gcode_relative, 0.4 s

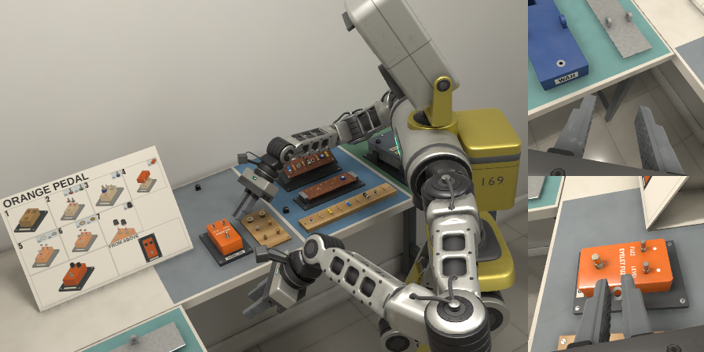R 521 -138 83, 62 48 -62, 61 -79 0, 12. L 438 277 162, 73 -10 -68, -14 -99 0, 39. Base. Camera 255 1098 982, 12 -84 -53, -99 -6 -14

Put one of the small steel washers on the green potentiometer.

T1 G91 G1 X36.6 Y-9.8 Z10.1 A0.1 B0.2 C-3.7 S8.1
